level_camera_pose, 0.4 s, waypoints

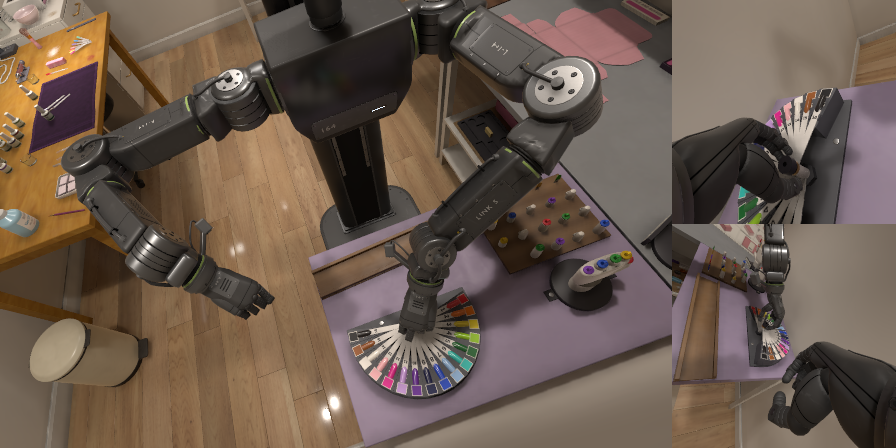R -275 598 190, 0 100 0, 92 0 -39, 6, tips 15 26 91, 15 53 92, 5 37 62, -8 34 56, -18 33 50. L 7 741 169, 1 100 2, 36 -2 93, 28, tips 13 -19 104, 20 -60 106, 6 -60 106, -8 -34 55, -18 -34 49. Base. Camera 809, -18 86 48, 98 20 0
R431650298500600500592500461006t500500500i500500500m500500500r500500500l500500500 L502685292501600502536498593028t500500500i500500500m500500500r500500500l500500500 B500500500

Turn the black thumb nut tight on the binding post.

Rm500500499r500500499 L501685292500600500443500582025t500498500i499503500m500503500l501501501
